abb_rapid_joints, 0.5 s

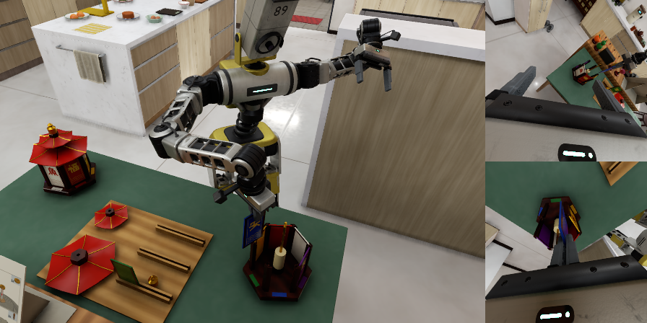R joints 89 34 -73 69 -87 103 110, 538 -205 301, -6 16 -99, -96 -28 1, 3. L joints 109 105 -52 134 -64 79 39, 304 311 496, 74 -32 -59, -15 -94 32, 110. Torso joints 455. Base. Camera 1049 -472 953, -71 31 -63, 37 93 3
T_ROB_R: MoveAbsJ [89.4,34.5,-72.8,68.8,-86.9,102.9,109.6], vmax, fine, tool0;
T_ROB_R: g_MoveTo 2.8;
T_ROB_L: MoveAbsJ [108.6,104.6,-51.9,134.2,-64.2,78.9,39.4], vmax, fine, tool0;
T_ROB_L: g_MoveTo 110.0;
Set_torso [455.1];
Set_base [0.0,0.0,0.0];

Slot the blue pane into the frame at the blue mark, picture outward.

T_ROB_R: MoveAbsJ [92.3,24.2,-73.8,54.2,-90.5,99.3,126.4], vmax, fine, tool0;
T_ROB_R: g_MoveTo 0.0;
Set_base [0.1,0.1,0.0];
